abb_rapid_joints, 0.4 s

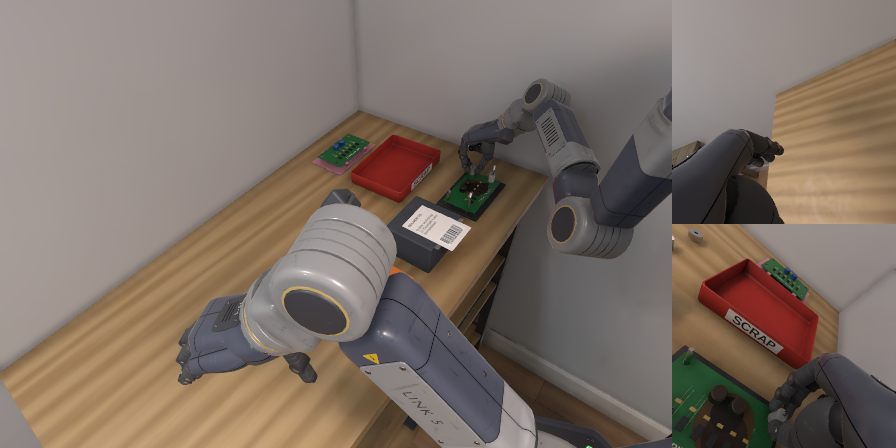R joints 17 17 59 88 15 -75 -55, 336 -539 38, 0 0 -100, 91 -40 0, 5, tips 15 37 125, 24 57 126, 7 57 126, -10 40 65, -21 39 59. L joints -4 42 -3 99 -2 -104 6, 553 154 277, 0 0 -100, -100 0 0, 96, tips 15 12 123, 21 -106 124, 4 -106 125, -13 -107 122, -28 -104 102. Torso joints 698. Base. Camera 375 325 697, 26 -66 -71, -96 -28 -9
T_ROB_R: MoveAbsJ [17.3,17.2,58.7,88.4,15.1,-74.9,-54.9], vmax, fine, tool0;
T_ROB_R: g_MoveTo 5.4;
T_ROB_R: Set_thumb [15.4,36.7,124.6];
T_ROB_R: Set_index [24.1,56.8,125.6];
T_ROB_R: Set_middle [6.7,57.4,125.6];
T_ROB_R: Set_ring [-9.7,40.2,64.7];
T_ROB_R: Set_little [-21.4,39.3,58.5];
T_ROB_L: MoveAbsJ [-3.8,41.6,-3.4,99.0,-2.1,-103.8,5.9], vmax, fine, tool0;
T_ROB_L: g_MoveTo 96.0;
T_ROB_L: Set_thumb [15.0,12.0,123.1];
T_ROB_L: Set_index [21.1,-105.7,124.2];
T_ROB_L: Set_middle [4.0,-106.2,125.3];
T_ROB_L: Set_ring [-12.6,-106.9,121.5];
T_ROB_L: Set_little [-28.2,-104.4,102.2];
Set_torso [697.6];
Set_base [0.0,0.0,0.0];

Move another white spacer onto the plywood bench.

T_ROB_R: MoveAbsJ [16.7,19.1,59.8,91.1,13.3,-78.4,-54.6], vmax, fine, tool0;
T_ROB_R: g_MoveTo 0.0;
T_ROB_R: Set_thumb [15.8,44.2,122.3];
T_ROB_R: Set_index [23.4,53.6,124.3];
T_ROB_R: Set_middle [6.5,52.6,123.5];
T_ROB_R: Set_ring [-9.7,40.1,59.6];
T_ROB_R: Set_little [-20.5,39.2,54.5];
Set_base [-0.2,0.0,0.0];
